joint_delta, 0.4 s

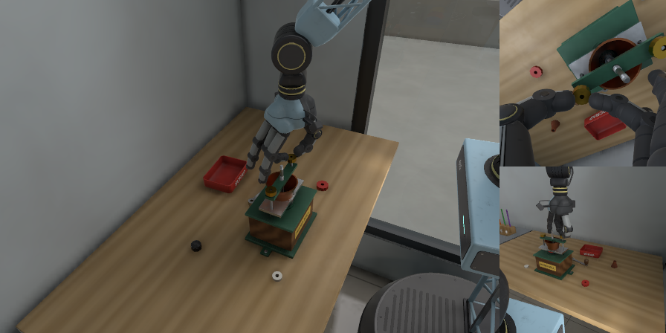R joints 6 15 16 123 -6 43 -35, 568 70 204, 0 0 -100, 66 75 0, 16, tips 0 -22 158, 30 95 176, 0 18 160, -30 98 175. Torso joints 481. Camera 366 763 767, 32 -70 -63, -93 -37 -6

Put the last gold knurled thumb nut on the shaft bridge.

R498509498505496487504485t500505497i500500500m500492496r500500500
